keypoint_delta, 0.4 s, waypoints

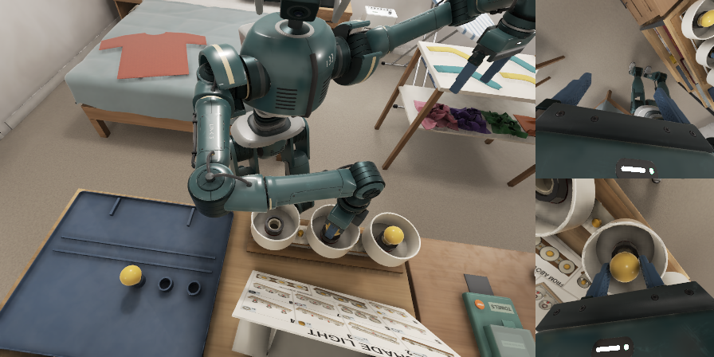R 222 610 292, -1 100 -2, 62 2 78, 50. L 531 335 562, 0 100 0, -89 0 -46, 110. Base. Camera 736, 5 81 58, 100 -7 0

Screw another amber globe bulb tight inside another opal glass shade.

R500500500501500512499499488 L500500500
